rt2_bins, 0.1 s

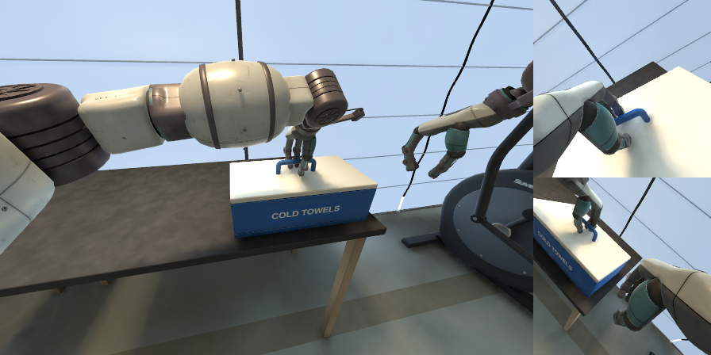R 615 -517 202, -1 -1 -100, 96 29 -1, 29, tips 21 33 153, 30 83 155, 6 83 155. L 767 -221 163, 9 -3 -100, -99 -7 -9, 28, tips 22 -32 153, 30 -81 154, 6 -81 154. Base. Head -11 29. Camera 275 -18 407, 86 -17 -48, -20 -98 0

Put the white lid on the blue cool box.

0 128 128 128 128 128 128 192 128 128 128 128 128 128 128 128 128 128 128 128 128 128 128 166 128 129 128 128 128 128 128 127 128 128 128 128 128 128
